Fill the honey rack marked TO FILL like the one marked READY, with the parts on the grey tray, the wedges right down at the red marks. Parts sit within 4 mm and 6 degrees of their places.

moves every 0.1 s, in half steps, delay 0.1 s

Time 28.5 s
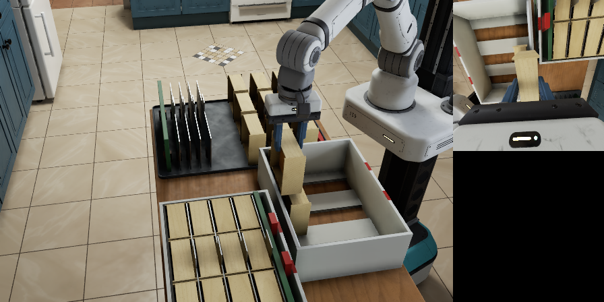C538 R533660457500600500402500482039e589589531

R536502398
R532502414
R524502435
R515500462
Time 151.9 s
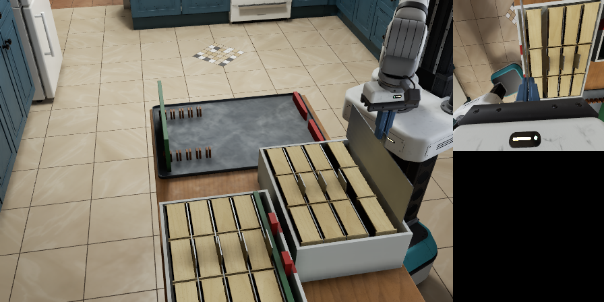C538 R584656466500600499402499483002e616570550

R497542501501500498500
R498556499
R500576500
R502588501
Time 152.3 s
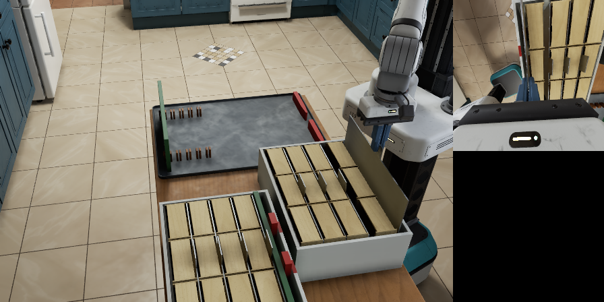C538 R584667466500600500402500483002e615571547

R500584500
R496568500
R487540499
R480516498
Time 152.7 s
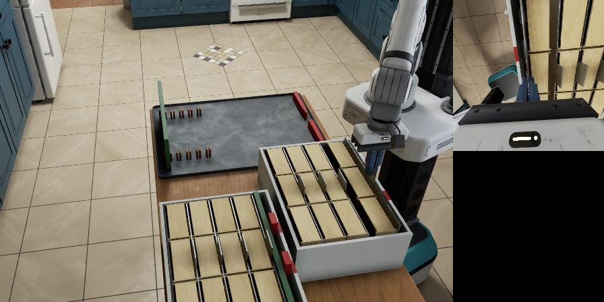C538 R583684466500600500402500483002e612575541

R480502498
R483498497
R489498498501500498500
R496500500500500496500
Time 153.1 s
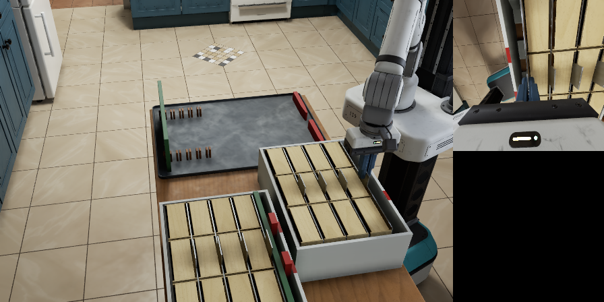C538 R579684465501600500402501483002e610576539

R500500500501500491500
R503500499502500489500
R502506501
R502510501500500496511
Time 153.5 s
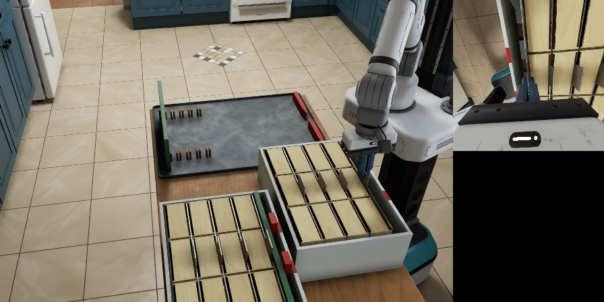C538 R579685465507600501402507483002e608577538

R502508501
R500504500
R500502500
hold
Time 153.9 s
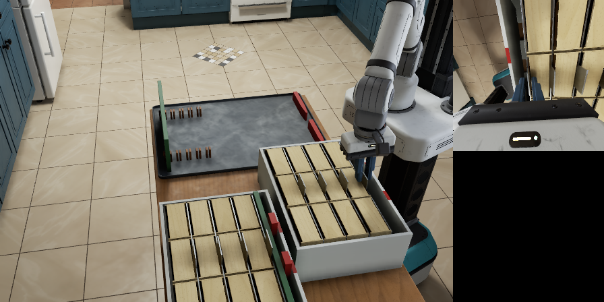C538 R580686465509600501402509482013e607578537

hold
hold
R500500500
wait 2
R500482500500500500511
R496464502500500500515
R479458513
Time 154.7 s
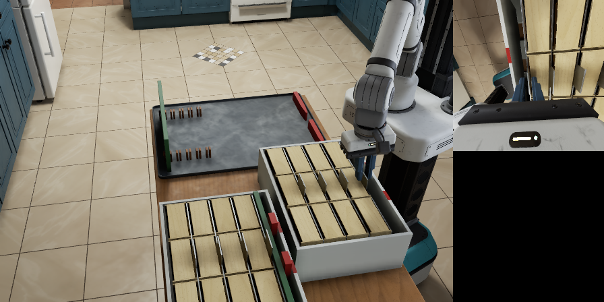C538 R579684465509600501402509483013e608578537

R457464526499500502500
R431476539
R413488549501500503500
R404496553
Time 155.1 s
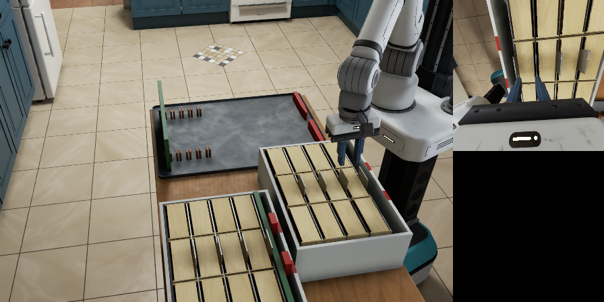C538 R568678471508600500402508483028e606575542

R403500555
R403500555501500503500
R404498553
R406498554501500503500
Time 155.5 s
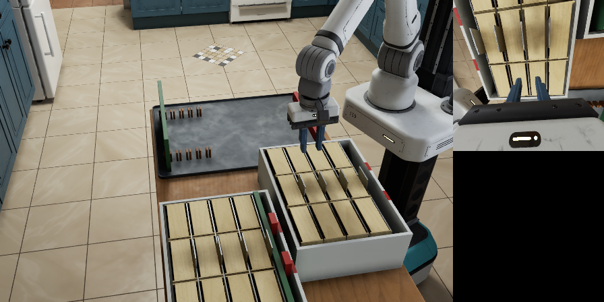C538 R547677483507600501402507483028e598576546

R405500556501500503500
R403498555
R404498553501500503500
R404498553500500504500
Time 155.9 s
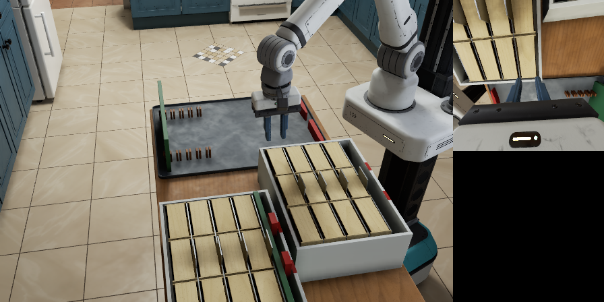C538 R526677494506600500402506482028e589579549

R406498554
R404498553501500503500
R404500553501500503500
R404498553501500503500
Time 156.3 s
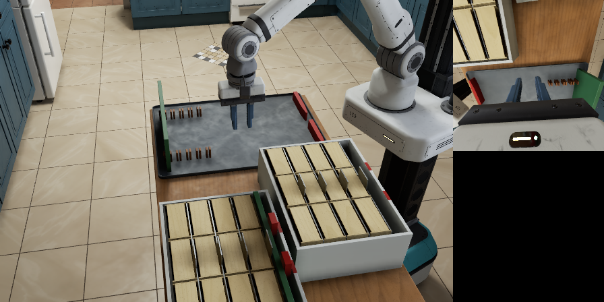C538 R505677506504600500402504482028e578584552

R403498555
R403498555501500503500
R404500553500500504500
R406498554
